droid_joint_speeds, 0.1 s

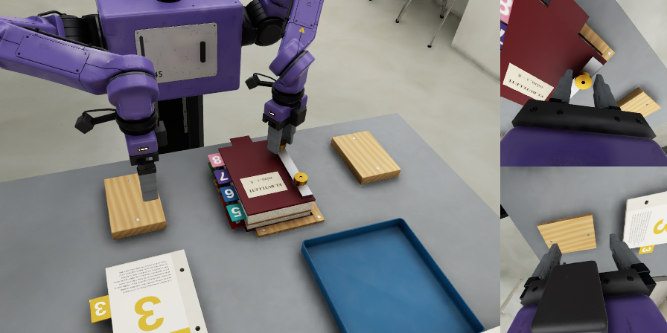R joints 128 39 64 105 -31 -100 -1, 470 -143 136, 0 0 -100, 100 -1 0, 94. L joints 166 18 20 127 -13 -57 79, 390 179 85, 0 0 -100, -47 88 0, 40. Torso joints 615. Base. Camera 1090 -183 726, -68 28 -68, 33 94 6

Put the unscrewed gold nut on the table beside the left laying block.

[0.00, 0.00, 0.00, 0.00, 0.00, 0.00, 0.00, 0.00, -0.23, 0.46, 0.28, 0.00, -0.46, -0.35, -1.30, 0.57, 0.000, 0.000, 0.000, 0.00]
